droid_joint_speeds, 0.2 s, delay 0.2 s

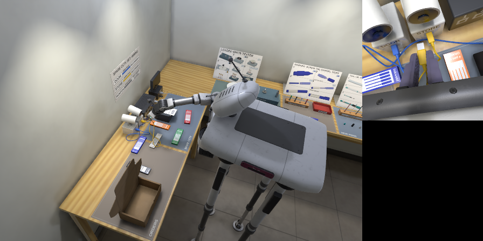R joints 82 102 -92 119 -105 55 44, 763 -154 123, 58 1 -81, 3 -100 1, 14. Torso joints 589. Base. Camera 65 825 1276, 29 -66 -70, -89 -45 6

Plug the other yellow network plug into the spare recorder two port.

[-0.02, -0.20, -0.17, -0.51, 0.11, -0.23, -0.61, 1.00, 0.000, 0.000, 0.000, 0.00]
